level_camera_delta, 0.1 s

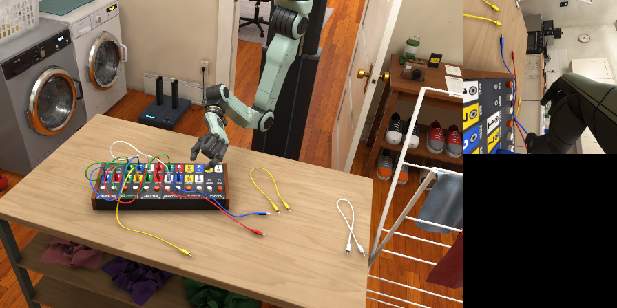R -49 848 1068, -55 62 -57, 58 -21 -79, 43, tips 20 14 144, 19 98 145, 8 52 89, -13 48 80. Base. Camera 993, 4 60 80, 100 -6 0

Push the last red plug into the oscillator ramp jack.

R525500479504516477499t500500500m500500500r500500500
